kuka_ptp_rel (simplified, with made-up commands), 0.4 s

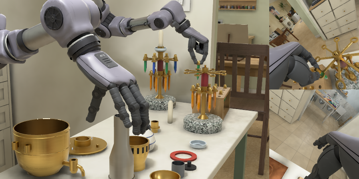R joints 25 25 86 26 -74 -2, 600 -440 270, 0 0 -100, 100 0 0, 96, tips 15 -12 123, 26 105 124, 5 106 125, -16 106 122, -40 102 103. L joints -8 40 115 14 -72 45, 450 466 256, 4 0 -100, -89 -45 -4, 0, tips 15 -36 124, 21 -57 125, 5 -45 63, -12 -43 55, -28 -40 51. Torso joints 706. Base. Camera 989 -1107 506, -45 86 -22, 88 47 1

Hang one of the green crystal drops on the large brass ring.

L: PTP_REL {A1 0.21, A2 -1.33, A3 -1.54, A4 -0.83, A5 1.19, A6 -1.02}
L: GRIP(0.5)
